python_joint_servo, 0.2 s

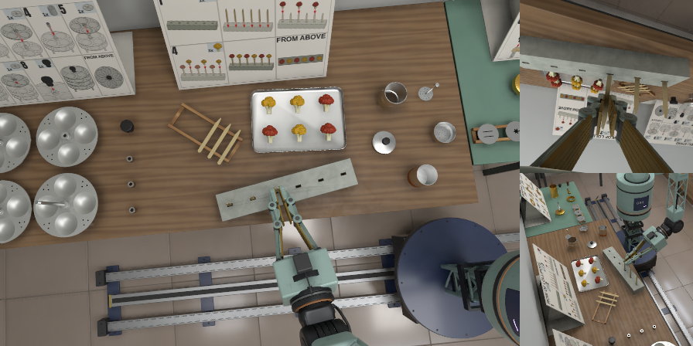R joints 6 53 118 79 -63 -9, 738 -366 933, 15 -89 -43, 99 16 1, 9. Torso joints 157. Base. Camera 789 -314 1807, -1 -13 -99, -99 10 0
arm.servo_j([0.098, 0.932, 2.066, 1.376, -1.096, -0.150])
arm.gripper.move(0.009)
torso.move(0.157)
base.move(0.000, 0.000, 0.000)

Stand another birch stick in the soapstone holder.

arm.servo_j([0.097, 0.948, 2.063, 1.369, -1.099, -0.136])
arm.gripper.move(0.006)
